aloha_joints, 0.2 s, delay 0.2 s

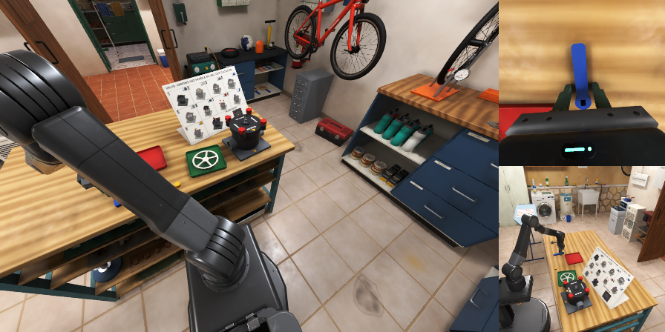R joints -47 43 79 3 61 32, 455 346 14, -7 -1 -100, -24 97 0, 40. Torso joints 386. Base. Camera -95 -26 586, 62 -24 -74, -36 -93 0
[-0.826, 0.750, 1.384, 0.046, 1.062, 0.561, 0.36, 0.386, 0.000, 0.000, 0.000]

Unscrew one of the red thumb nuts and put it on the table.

[-0.766, 0.640, 1.441, 0.033, 1.116, 0.811, 0.40, 0.386, 0.000, 0.000, 0.000]
